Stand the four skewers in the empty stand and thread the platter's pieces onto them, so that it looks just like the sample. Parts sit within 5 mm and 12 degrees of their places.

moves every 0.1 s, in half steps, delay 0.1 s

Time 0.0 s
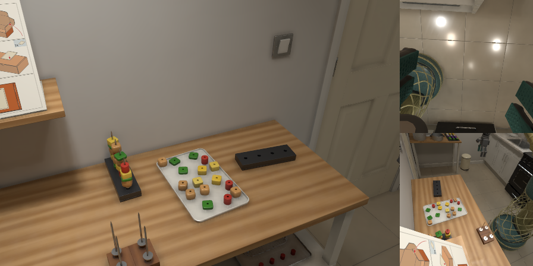C534 R638633415500600500598500519112e722551332

hold
B504500505
B513500518
R495502505 B525501535
R492504510 B536502550
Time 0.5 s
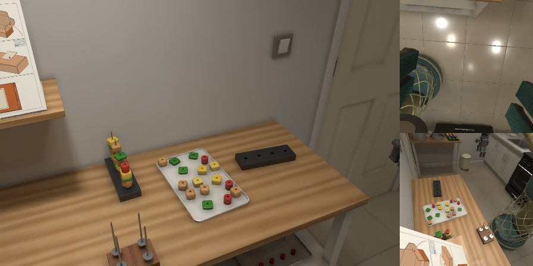C534 R627632423500600500597500524112e716552346

B544502559
R492500502 B548503564
B547503564
B543502557
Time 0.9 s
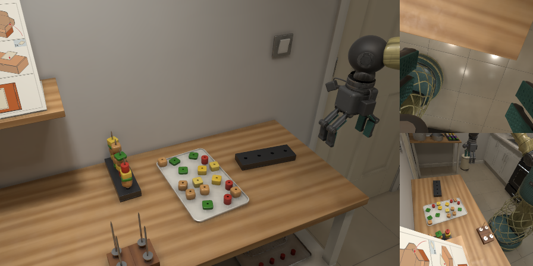C534 R586633450500600500591500542112e688551390

B534501544
R505496493 B523501531
R507494493 B510500515
R507494493
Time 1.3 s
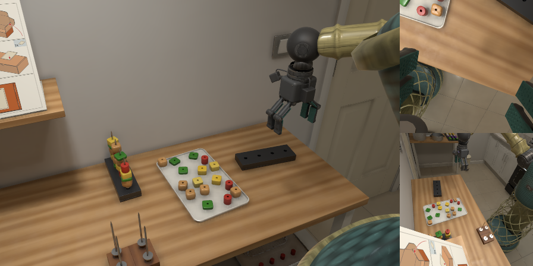C534 R564633461501600499586500550112e671551411

hold
hold
hold
hold
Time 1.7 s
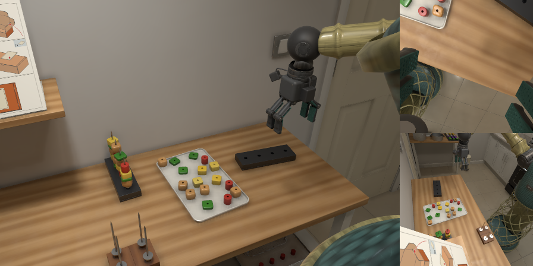C534 R565633460500600500586500550112e672551410

hold
hold
hold
hold
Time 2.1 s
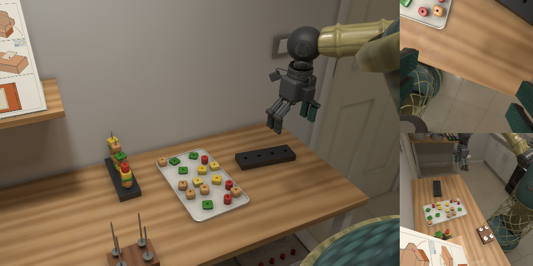C534 R565632460500600500586500550112e672551410

R480504490500500500460
R457508478500500500460
R428514465500500500460e441470524
R406518457500500500460e422464529
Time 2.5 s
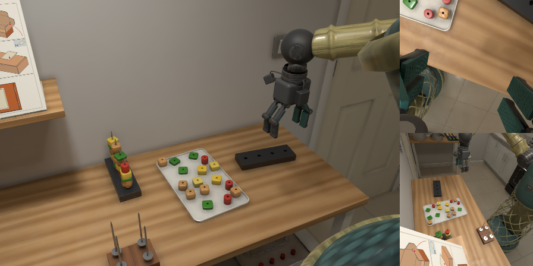C534 R556634456500600500586500550073e665547413

R397522453500500500460e410462532
R397522451500500500468e404464531
R396522449e401468527
R397522451e399472524
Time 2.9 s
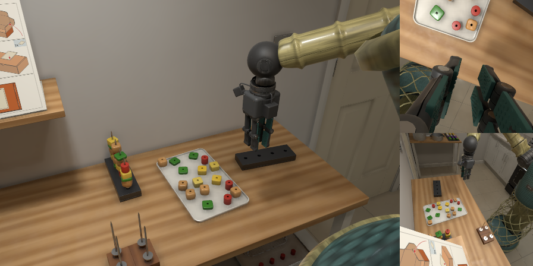C534 R535639445501600500586499550026e643539419

R397522451e398478522
R397522453e396480520
R397522453e393484517
R395522451e393488515
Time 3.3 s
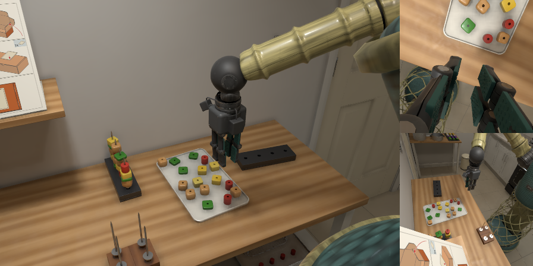C534 R513644435501600500586499550026e620534423

R397522451e392492511
R397522451e391496507
R397522451e393500503
R397522453e392504499
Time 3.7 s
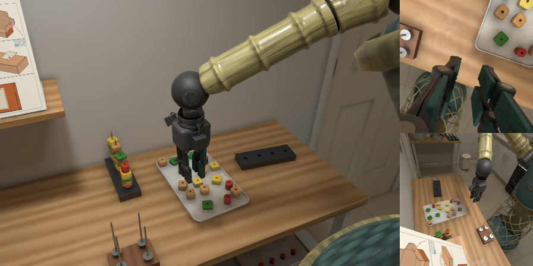C534 R491649424501600500586499550026e595533425

R397522453e393506494
R397520453e396510492
R404520456e404512490
R417518461e418510488
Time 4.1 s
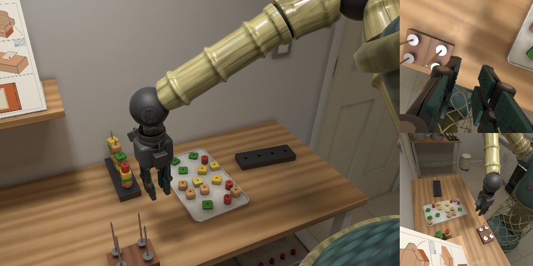C534 R469654414501600500586499550026e572535423

R440512473e441508489
R464506483e466506494
R484502493
R496500499500500502500
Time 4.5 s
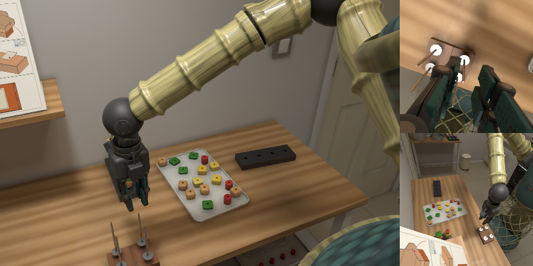C534 R460656410501600500586499550026e563537421

hold
hold
R502520500
R504542501
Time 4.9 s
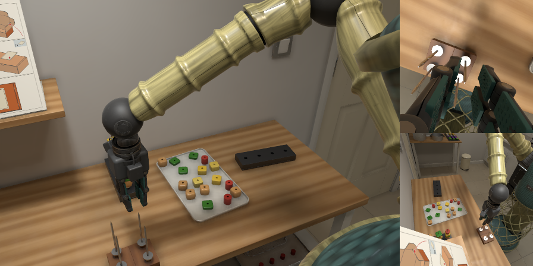C534 R461657410500600500586500550026e562537421

R502556502e484524511
R502558500e482528512
R502548498
R500530500
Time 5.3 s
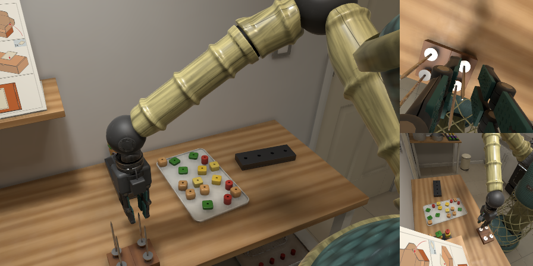C534 R461669410501600500586500550026e558542423

R500512498
hold
R500500500
hold
R500500500500500500474
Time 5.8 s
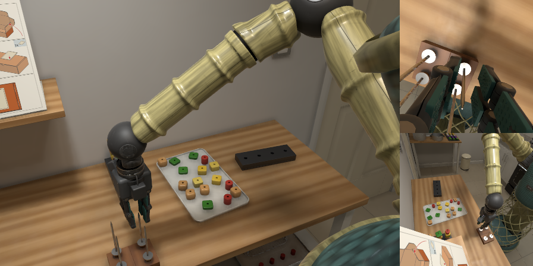C534 R461671410500600500586500550026e558543423

hold
hold
hold
R500496500
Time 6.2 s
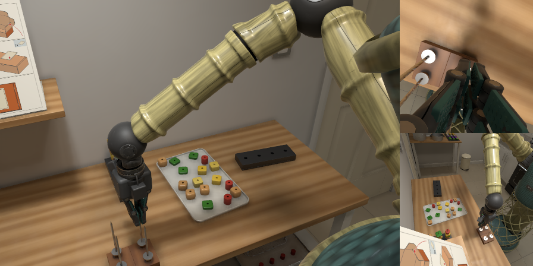C534 R461671410500600500586500550004e558543423

R500478500
R502458502e522484498
R520442517e545478501
R539440535e566476505
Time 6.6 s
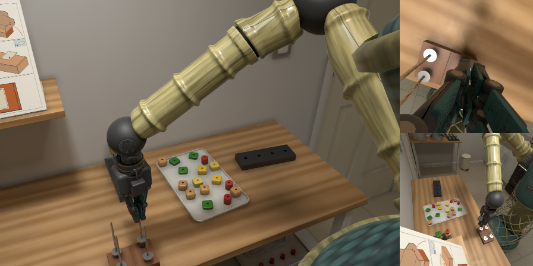C534 R462665411500600500586500550004e563539423

R560458556e580486515
R577486569500500500500e586500522
R580500576e586508522
R580502576e583510518
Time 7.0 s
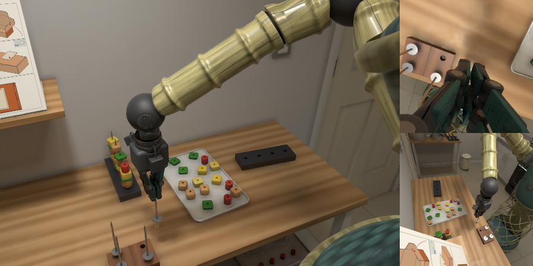C534 R475658423500600500586500550004e581538427

R580502574e583510516
R581502572e580512515
R579502572e578514511
R580502574e577516509
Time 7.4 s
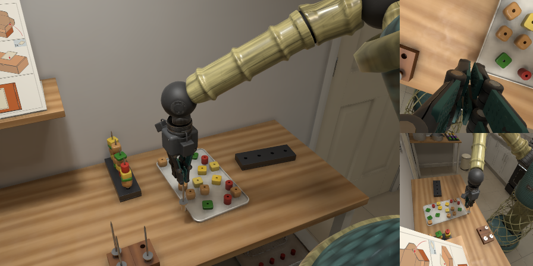C534 R493659440500600500586500550004e599541430

R580500574e576518505
R580500574e574518504
R579502572e572520502
R580502574e567520501
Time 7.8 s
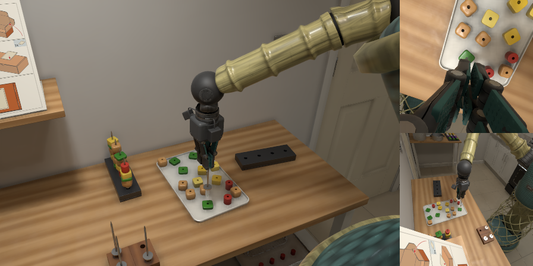C534 R510659456500600500586500550004e616546432

R580502574e565522499
R579500572e563522498
R580500574e558524497
R579502572e555524497
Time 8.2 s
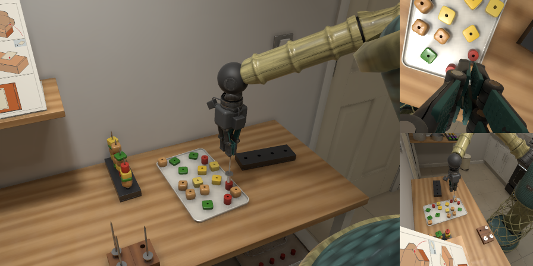C534 R527659472500600500586501550004e630551431

R578502574e552524496
R577500572e546524497
R579500572e544524495
R579500572e540524496
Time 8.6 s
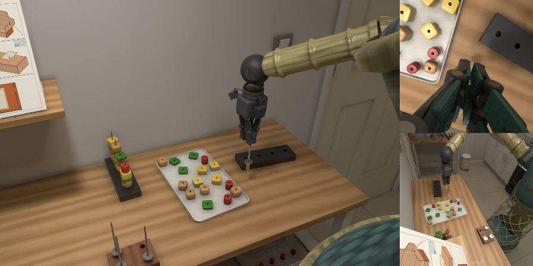C534 R545660489500600500586500550004e641557431

R579502572e534524497
R580502574e530524498
R580502574e526524499
R577500571e520522500
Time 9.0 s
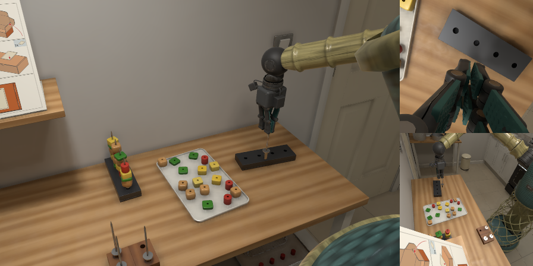C534 R562661505500600499586501550004e648562430

R570498566e516520501
R560500558e511518502
R542500539e505512503
R525498522
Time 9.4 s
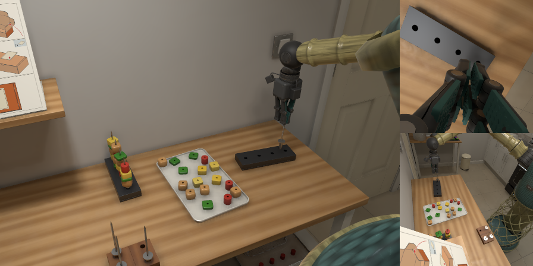C534 R577661519500600499586501550004e651567431

R510496510
hold
hold
hold
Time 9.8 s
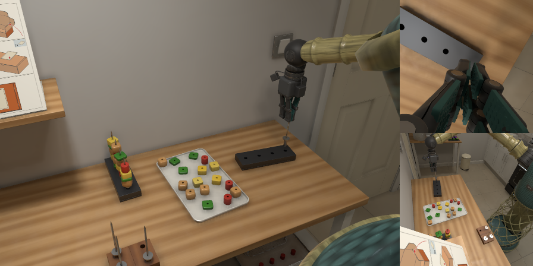C534 R579661521500600500586500550004e651567431

hold
hold
R497496496
hold
R498498498
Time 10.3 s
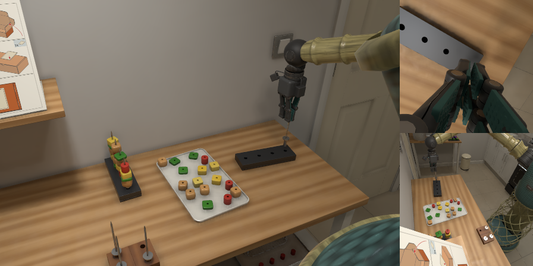C534 R579661521500600500586500550004e651566431

hold
hold
R504508499
R510518498
R508522498
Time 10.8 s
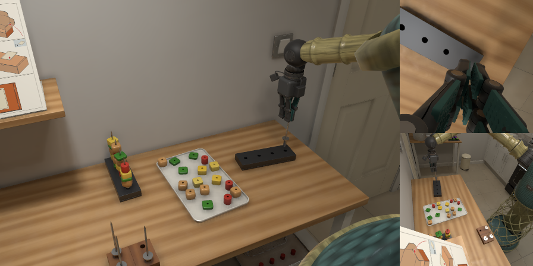C534 R579662521500600500586500550004e651567431

R502518500
hold
hold
hold
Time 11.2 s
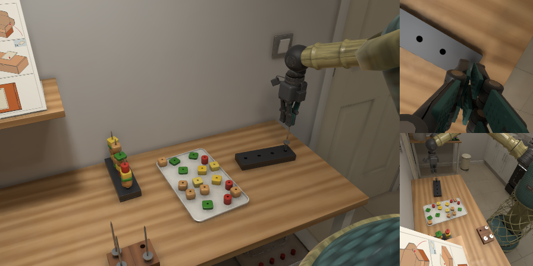C534 R580665521500600500586500550004e651568432

R500498498
R500500498
R500506498
R500510498
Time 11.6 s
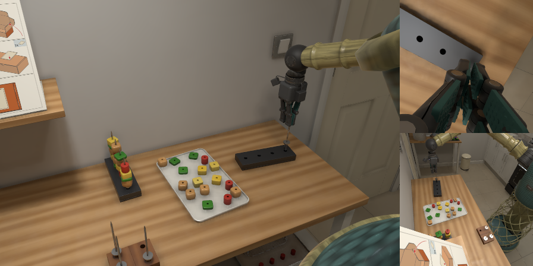C534 R580666521500600500586500550004e651568432

R500516498
R500522498
R500520498
R500514498e503512504
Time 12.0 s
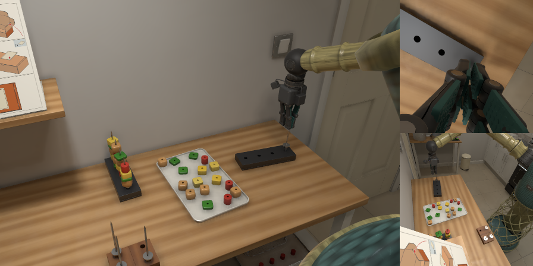C534 R580670521500600500586500550004e650570432

R500506498
R500502498
hold
hold
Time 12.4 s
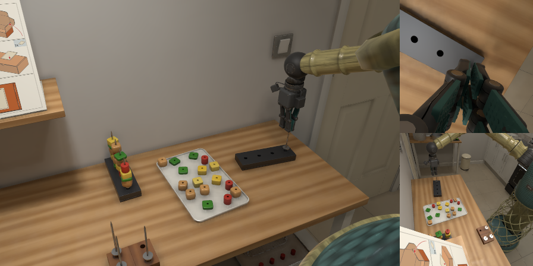C534 R580671521500600500586500550004e651571433

R498500498500500500520
hold
hold
hold
R500486498
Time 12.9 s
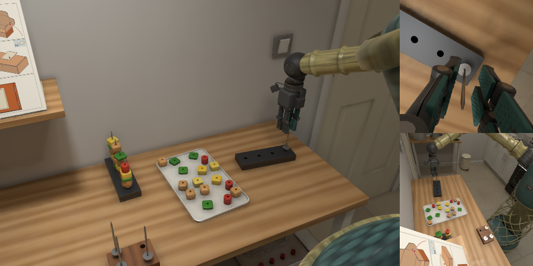C534 R580672521500600500586500550026e651571433

R500466498
R490444490
R474426472
R452432452e505466483
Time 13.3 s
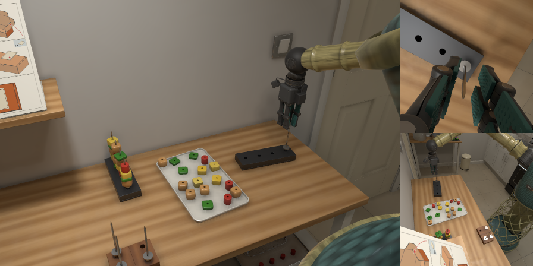C534 R579663519500600500586500550026e652565430

R434460431e500472488
R423486419e491474494
R421498418e483474497
R420498416e477476498
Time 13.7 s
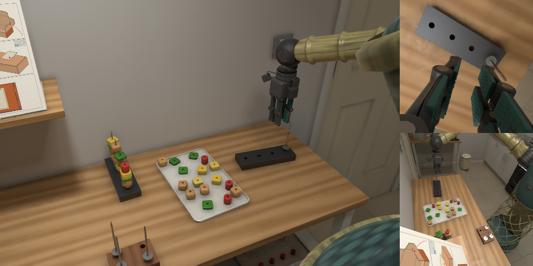C534 R565656504500600501586500550026e650559428

R418498414e473474499
R418500416e468474502
R421500418e462474503
R421500418e460476504
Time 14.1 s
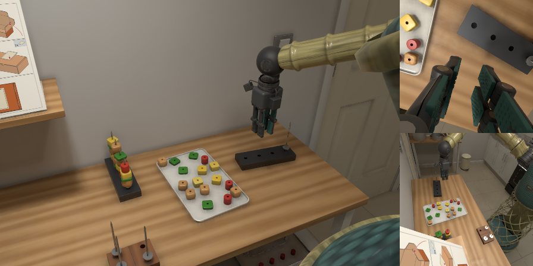C534 R548656486500600501586499550026e643553428

R418498416e454476505
R420498416e450474504
R421500418e445474503
R421500418e440474504
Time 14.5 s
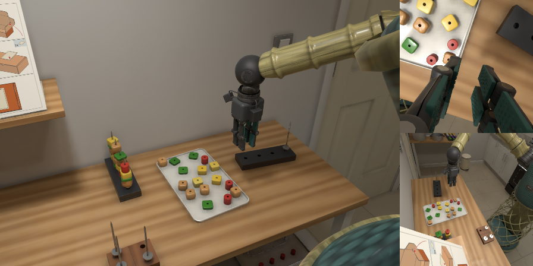C534 R531656468501600501586499550026e632547429

R421500418e433474503
R421498418e433476501
R421498418e431478501
R421498418e426478498
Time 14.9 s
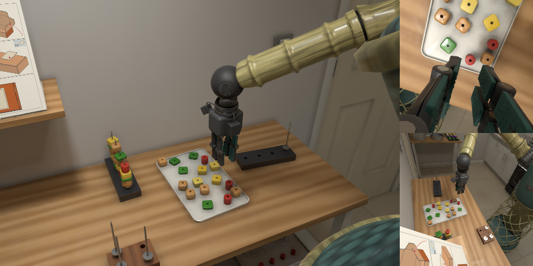C534 R514656450500600500586499550026e617542429

R421500418e422478497
R420500416e419480493
R421498418e419482491
R423500417e416484488
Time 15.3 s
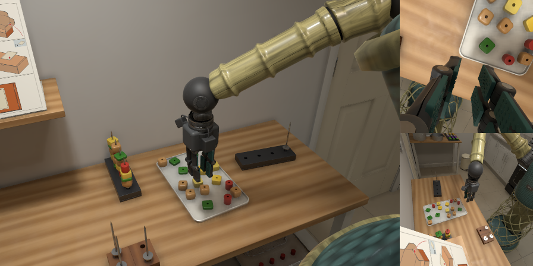C534 R497656432501600501586499550026e599537427

R423500417e416486486
R423500417e413488484
R421500418e413488480
R423500421e416490478
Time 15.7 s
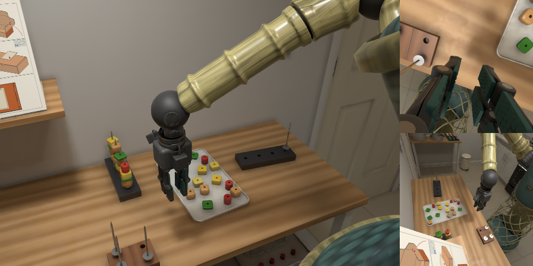C534 R481656415501600500586499550026e579533423

R431500428e424494478
R446498443e441496481
R464498464
R482500481
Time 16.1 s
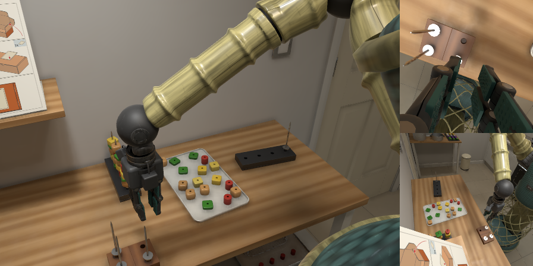C534 R467656401501600501586499550026e566532419

R494500491
hold
hold
hold
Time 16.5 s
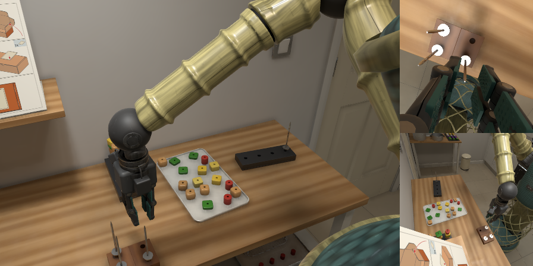C534 R466656399500600500586500550026e565532418

hold
hold
R500500502
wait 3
R502522500
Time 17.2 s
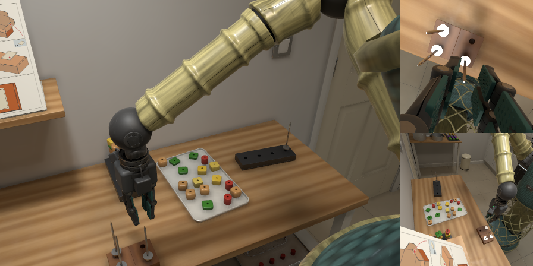C534 R466656399500600500586500550026e565532418

R502542502e485520509
R500556502e478528512
R498558502e476526511
R500546500
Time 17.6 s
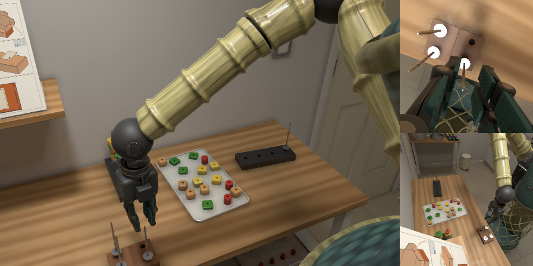C534 R466665400500600500586500550026e560537421

R500528498
R500512498
R502504500
hold
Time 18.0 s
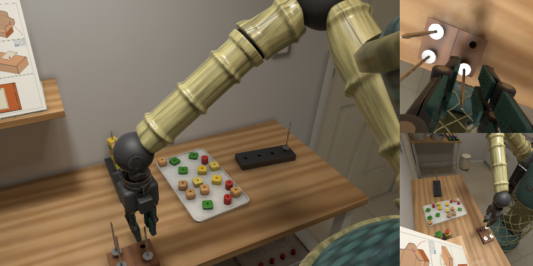C534 R466671399500600500586500550026e558538421

hold
R500500500500500500474
hold
hold
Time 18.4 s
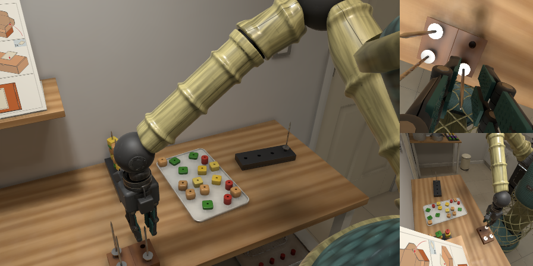C534 R466671400500600500586500550014e559538421

hold
R500496498
R500478498
R503458504
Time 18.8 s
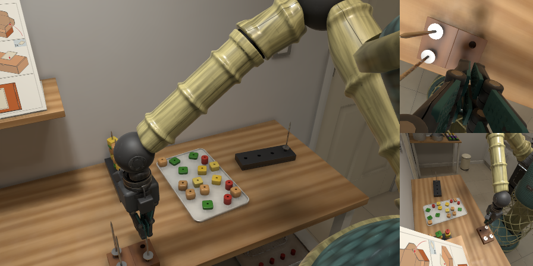C534 R466669399500600500586500550004e559537420

R518442521e550480505
R537438544e574484512
R556460567e585494520
R569486580e586506524
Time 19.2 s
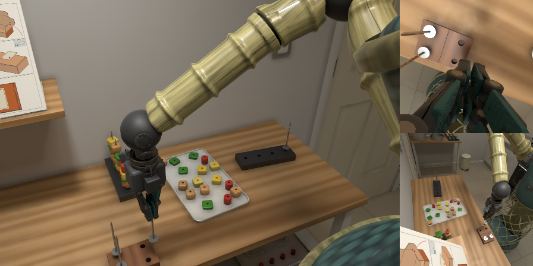C534 R474658408500600500586500550004e573534422

R571502584e584514524
R571504584e582516523
R572502586e581516519
R574502585e578516515
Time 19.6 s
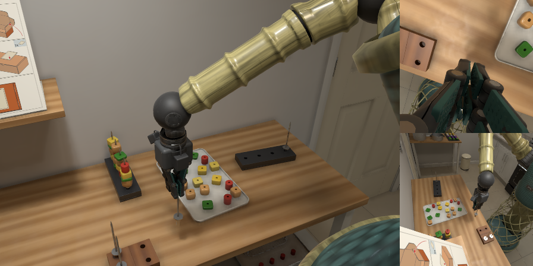C534 R489658427500600500586500550004e592538428

R573502583e578518513
R571502584e576520512
R572502586e573522508
R571502584e569522507
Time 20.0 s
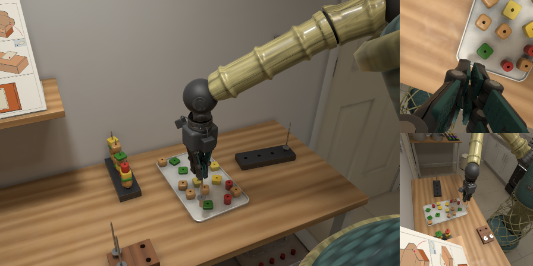C534 R505659445500600500586500550004e609542431

R571500584e566522505
R571500584e562524504
R571502584e559524501
R571502584e555526501
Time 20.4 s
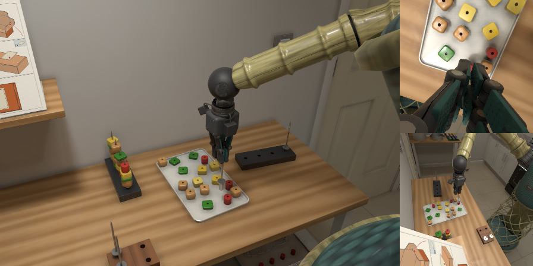C534 R521660464500600499586500550004e623548432

R571500584e551526500
R571502584e547524499
R571502584e543526500
R571500584e537526501
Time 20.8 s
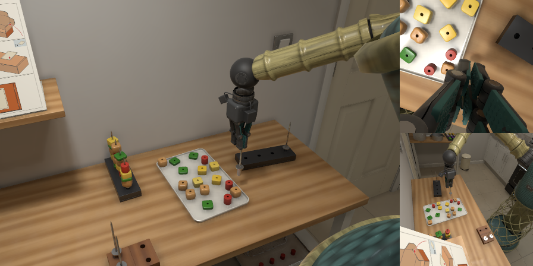C534 R536660482500600499586501550004e634554432

R571502584e533526502
R569502584e529526502
R571502584e525524503
R569500580e517524505
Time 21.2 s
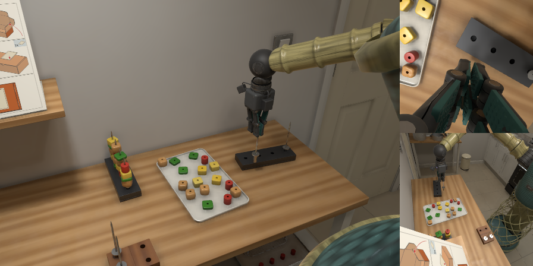C534 R552661501500600499586501550004e641560432

R564500575e513522504
R556500567e509520504
R540500547
R524500528
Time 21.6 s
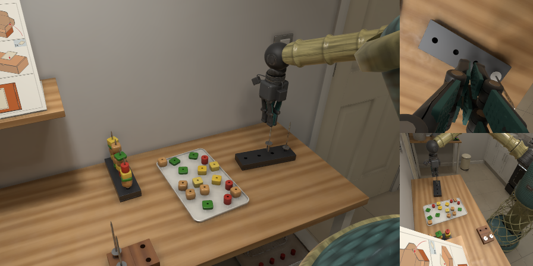C534 R564661515500600499586501550004e643564433

R508498511
hold
hold
hold
